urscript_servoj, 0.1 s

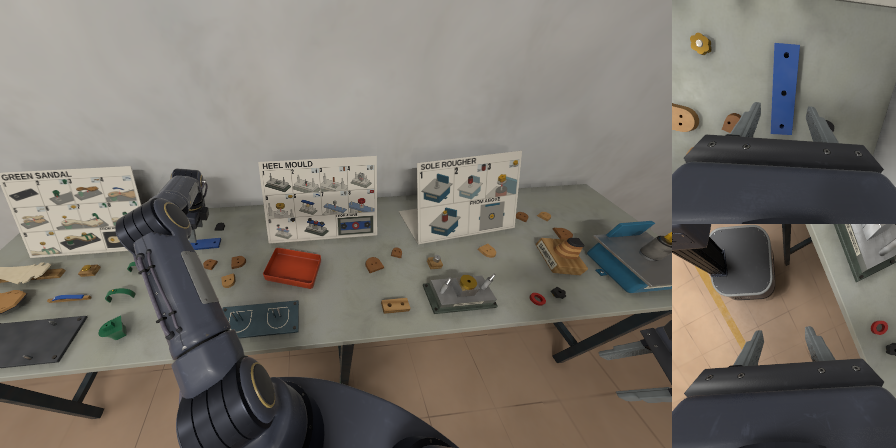R joints 99 44 94 92 135 -92 -96, 332 -453 178, -1 34 -94, 100 3 0, 60. L joints 44 52 6 42 143 -71 82, 465 684 75, -11 25 -96, 91 40 0, 66. Torso joints 514. Base. Camera 50 26 710, 67 21 -71, 30 -95 0
servoj([1.7318, 0.7757, 1.6409, 1.6129, 2.3634, -1.6016, -1.6822]) # right
rq_move(116) # right
servoj([0.7746, 0.9000, 0.1106, 0.7399, 2.4973, -1.2312, 1.4240]) # left
rq_move(103) # left
set_torso([0.514])
set_base([0.000, 0.000, 0.0000])

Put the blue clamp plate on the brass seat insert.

servoj([0.7812, 0.9121, 0.1110, 0.7162, 2.5005, -1.2355, 1.4209]) # left
set_base([0.000, 0.000, -0.0002])
